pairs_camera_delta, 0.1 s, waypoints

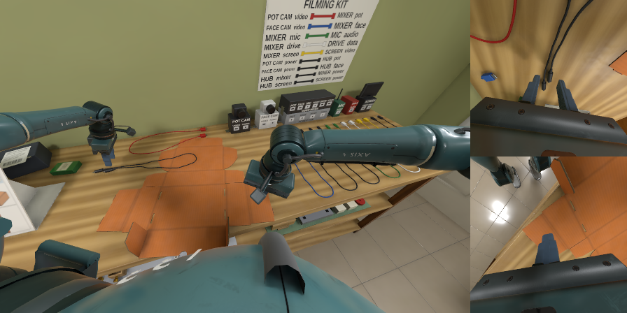R 68 119 452, -15 68 72, -94 -33 11, 0. L -507 13 635, -29 75 60, 27 67 -69, 34. Base. Head 12 44. Camera 509, 0 -72 -70

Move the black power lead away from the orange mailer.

R: position x=+0 y=+0 z=+1 rotation rx=+0.0 ry=+0.0 rz=-0.1 | L: position x=+31 y=+9 z=+19 rotation rx=+0.3 ry=+0.7 rz=-0.7 | base forward=+0 left=+0 turn_left=+0.0
